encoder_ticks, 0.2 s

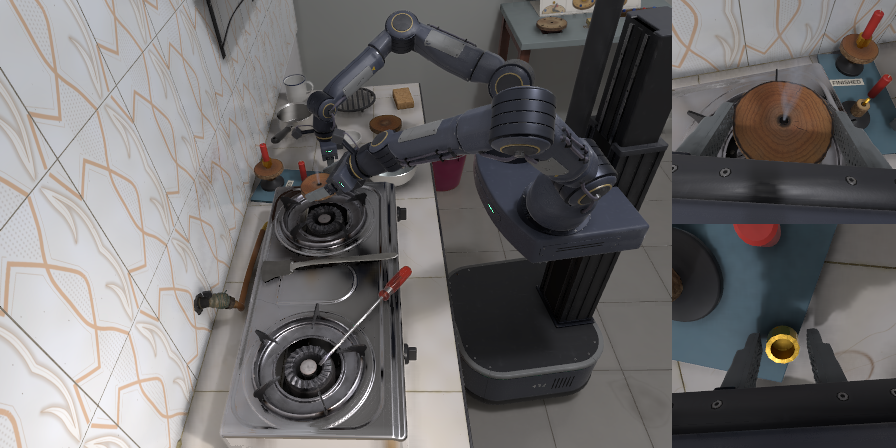R joints 27 62 42 74 117 -68 27, 580 -246 34, 0 0 -100, 3 -100 0, 42. L joints 11 38 33 105 61 -17 83, 609 47 215, 72 -39 -57, -47 -88 0, 92. Torso joints 480. Base. Camera 569 955 932, 1 -73 -69, -99 8 -11
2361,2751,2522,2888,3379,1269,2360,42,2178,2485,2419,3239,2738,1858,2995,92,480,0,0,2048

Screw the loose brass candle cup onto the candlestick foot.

2361,2752,2522,2886,3379,1267,2358,2,2178,2485,2419,3239,2738,1858,2995,82,480,0,0,2048
